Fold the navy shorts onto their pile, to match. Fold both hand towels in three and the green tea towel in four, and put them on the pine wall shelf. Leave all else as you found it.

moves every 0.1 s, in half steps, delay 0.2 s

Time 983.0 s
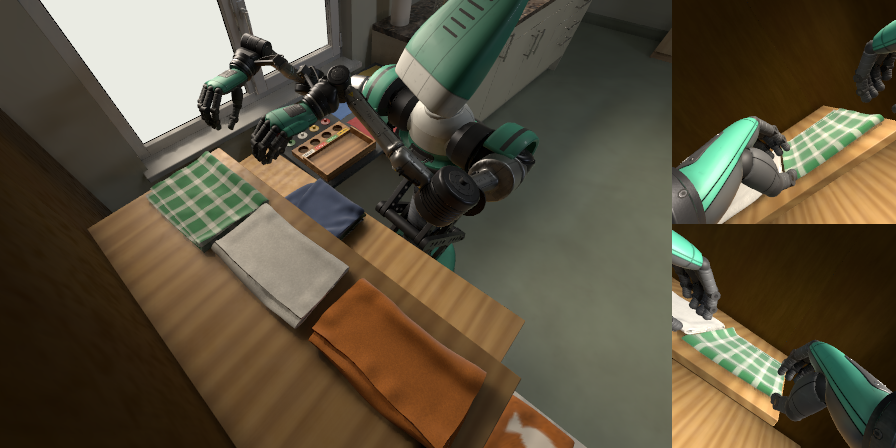C555 R420618410478583449451445432028t515525624i521568625m504568625r488569621l472571609e465650508 L454617379452583473564554554028t515475624i521432625m504431625r487431622l472429609e548620346

R501470503507500494500 L503470503507500494500
R502474501506500496500 L502476501507500494500
R500480500503500497500 L500480500
R500484500503500497500 L500486500503500497500
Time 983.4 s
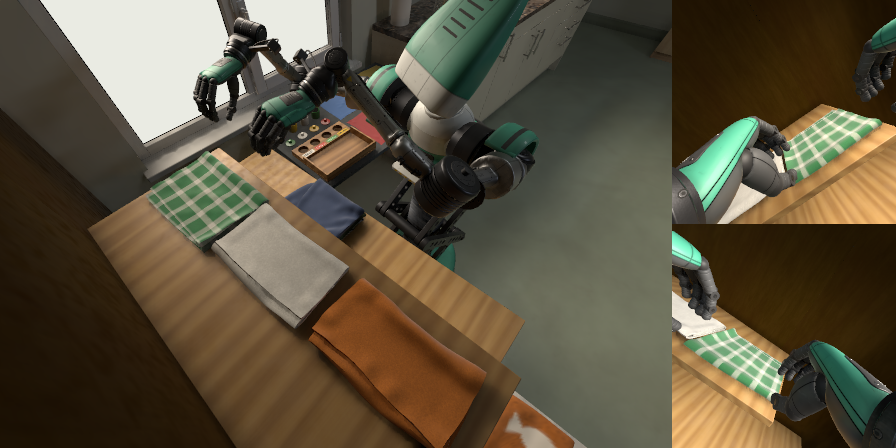C555 R420612411482587454449451429028t515525624i521568625m504568625r488569621l472571609e462647501 L454612379456587478567548557028t515475624i521432625m504431625r487431622l472429609e547616348

L502492501
hold
L500498500
hold
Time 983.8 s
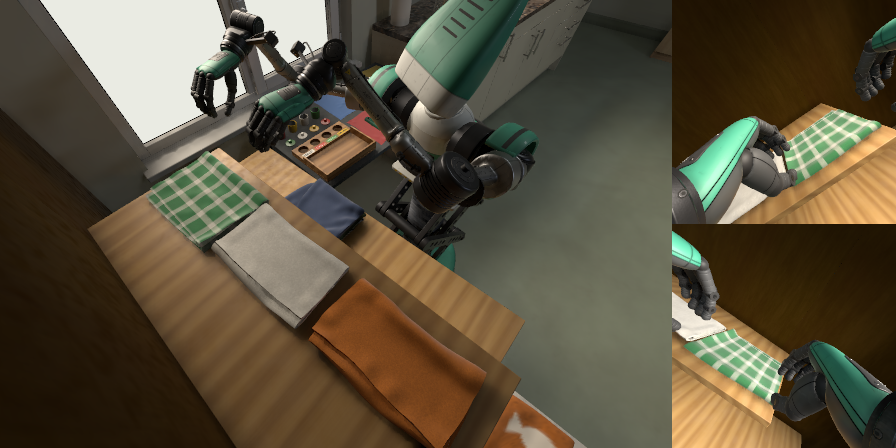C555 R420610411483588455448453428028t515525624i521568625m504568625r488569621l472571609e461645499 L455610379457588479567546558028t515475624i521432625m504431625r487431622l472429609e547616349

hold
R502496501t500497500i500503500m500503500r500503500l500503500 L504498500t500503500i500496500m500496500r500496500l500497500
R503494503t500491500i500509500m500509500r500509500l500509500 L506494500t500509500i500491500m500491500r500491500l500491500
R505490504t500486500i500514500m500514500r500513500l501513500 L511490500t500514500i500486500m500486500r500487500l501487500
R508486507t500483500i500517500m500517500r500515500l500517500 L515486499t500517500i500483500m500483500r500485500l501486500
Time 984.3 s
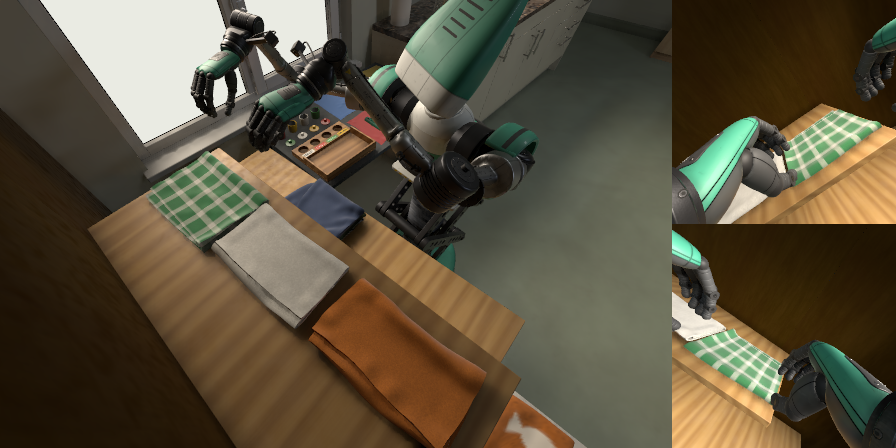C555 R421610411483588455448453428034t515522624i521571625m504571625r487572621l472574609e461645499 L455610379457588479567547558035t515478624i521428625m504428625r487427622l472425609e547615349

R509484510501500498500t500482500i500518500m500518500r500518500l500516498 L519484501t500518500i500482500m500482500r500482500l501486498
R509482510t500482500i500517500m500518500r500519500l500514496 L519482501t500519500i500484500m500482500r500481500l500487496
R509482510503500499500t500482499i500517499m500518500r500518500l501510496 L521482501501502498500t500519499i500486500m500482500r500482500l500487495e512484496
R508482512t500486499i500512499m500513500r500510500l500508496 L522482500i500491500r500490500l499488495e517478496
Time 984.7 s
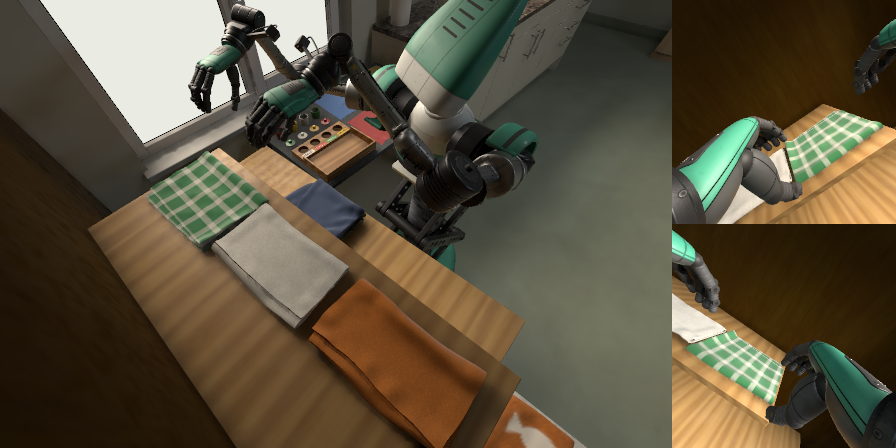C555 R422607413483588456448454428077t515501624i521593626m504593626r487593622l472594607e461644499 L458607379457588479567547558078t515499624i521406626m504406625r487406622l473407608e549614349

R508482512i500507499r500507500l500507496 L522482500503500499500i500493499r500493500e518476496
R508482512r500504500 L522482500e516480497
R507480509501502498500l499504498 L521480501i500497499e518478498
R507482509 L519482501e518480498
